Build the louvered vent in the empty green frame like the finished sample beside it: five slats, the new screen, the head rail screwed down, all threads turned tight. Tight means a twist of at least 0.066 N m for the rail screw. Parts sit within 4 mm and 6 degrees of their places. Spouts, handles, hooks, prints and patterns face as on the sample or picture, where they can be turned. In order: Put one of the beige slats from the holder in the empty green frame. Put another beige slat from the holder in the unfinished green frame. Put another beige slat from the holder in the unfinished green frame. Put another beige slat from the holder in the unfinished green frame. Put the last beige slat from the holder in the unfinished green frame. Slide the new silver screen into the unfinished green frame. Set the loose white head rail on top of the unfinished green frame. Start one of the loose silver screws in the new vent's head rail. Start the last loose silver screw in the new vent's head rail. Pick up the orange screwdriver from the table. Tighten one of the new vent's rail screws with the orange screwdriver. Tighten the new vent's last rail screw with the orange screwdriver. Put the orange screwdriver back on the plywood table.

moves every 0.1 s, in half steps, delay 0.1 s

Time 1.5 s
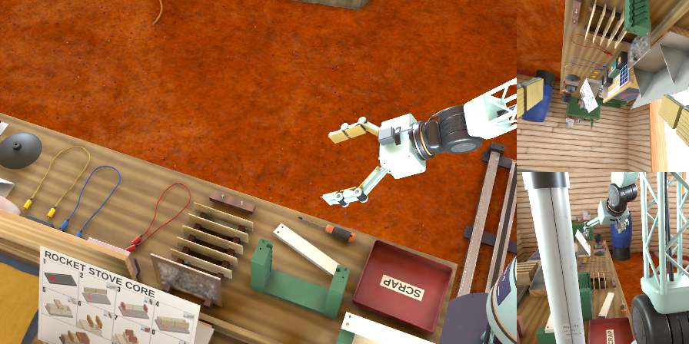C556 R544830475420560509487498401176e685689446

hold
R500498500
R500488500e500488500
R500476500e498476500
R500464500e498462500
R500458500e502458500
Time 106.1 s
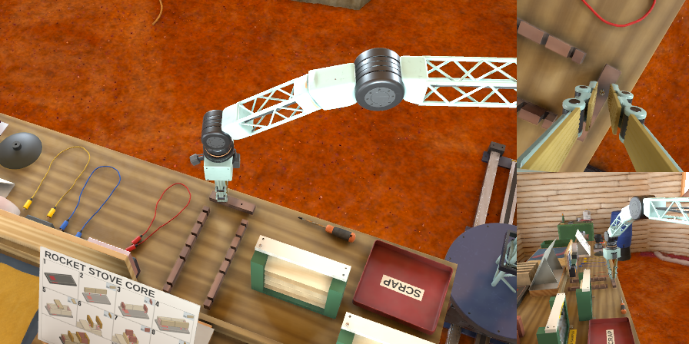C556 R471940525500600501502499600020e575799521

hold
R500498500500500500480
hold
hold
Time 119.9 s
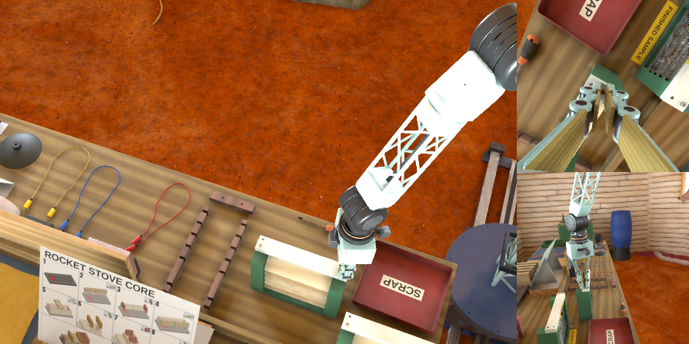C556 R559894435499600500496500400007e616709461

R500502500500586498500
R502500500500586500500
R500502500500584500500
R500500500500584500500
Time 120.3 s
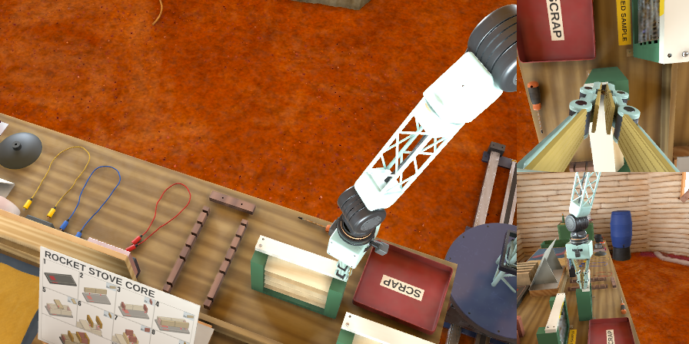C556 R559895435500600500438500421007e616710461

R500500500500584500500
R500500498500584500500
R500500498500584500500
R500502500500584500500
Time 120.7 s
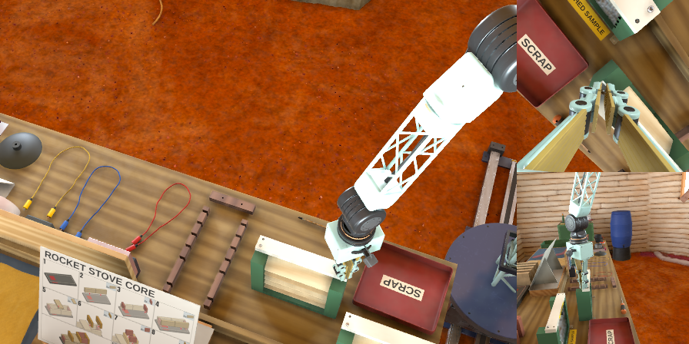C556 R559895435500600500406500465007e616710461

R500502500500584502500
R500502500500584502500
R500502500500584500500
R500502500500586500500
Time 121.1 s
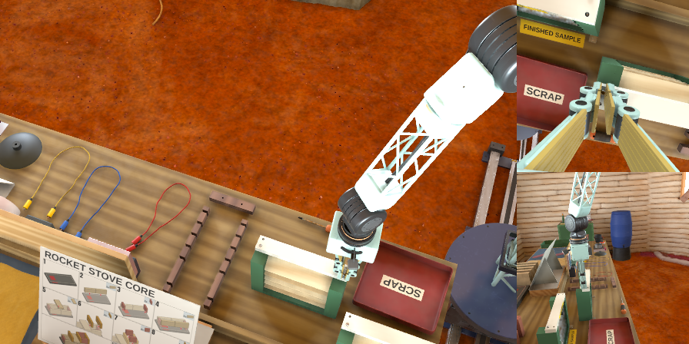C556 R559895435500600501406500533007e616710461

R498502500500586500500
R500502500500584500500
R500502500500584502500
R500502500500584502500
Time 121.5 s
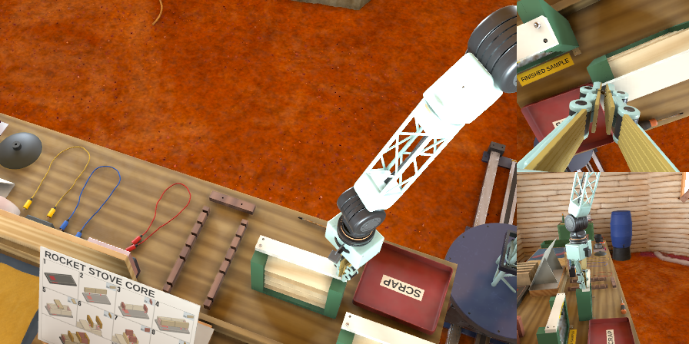C556 R559895435500600500443500582007e616710461

R498502500500584500500
R498502500500584498500
R498502500500584500500
R500502500500584502500
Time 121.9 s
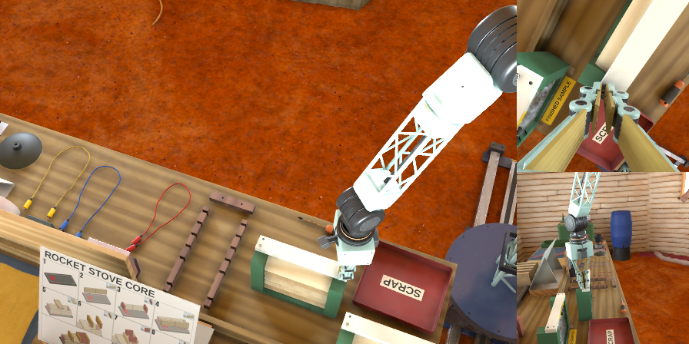C556 R559895435501600500502500600007e616710461

R500502500500584502500
R498502500500584500500
R498502500500586500500
R500502502500586500500
